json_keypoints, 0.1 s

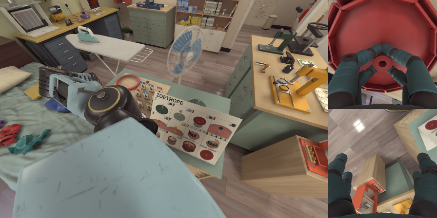R 418 -214 404, 0 0 -100, 0 100 0, 112, tips 19 -66 131, 19 66 131, -19 66 131, -19 -66 131. L -14 728 39, 0 0 -100, 93 -37 0, 0, tips 19 5 129, 19 -6 130, -19 -11 130, -19 10 130. Base. Head 59 54. Camera 89 66 670, 31 50 -81, 85 -52 0
{"right": {"points": [417.8, -213.5, 523.8, 417.6, -279.8, 404.0, 417.5, -148.1, 403.6], "thumb": [18.6, -65.9, 131.2], "index": [18.6, 65.7, 131.2], "middle": [-18.6, 65.7, 131.2], "ring": [-18.6, -65.7, 131.2]}, "left": {"points": [-13.3, 728.0, 158.8, -4.5, 724.1, 38.8, -23.0, 731.5, 38.8], "thumb": [19.4, 5.2, 129.2], "index": [18.6, -6.0, 130.1], "middle": [-18.6, -10.8, 129.9], "ring": [-18.6, 9.9, 130.3]}, "base": [0.0, 0.0, 0.000], "head": [1.023, 0.942]}

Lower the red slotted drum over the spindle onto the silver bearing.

{"right": {"points": [417.7, -214.6, 523.6, 417.6, -280.6, 403.8, 417.6, -148.9, 403.5]}, "left": {"points": [4.2, 725.5, 204.4, 13.0, 721.6, 84.4, -5.3, 729.5, 84.4], "thumb": [18.4, -0.6, 127.0], "index": [18.6, 6.7, 124.2], "middle": [-18.6, 0.8, 125.0], "ring": [-18.6, -3.0, 124.3]}, "base": [-0.1, 0.0, 0.000], "head": [1.021, 0.941]}
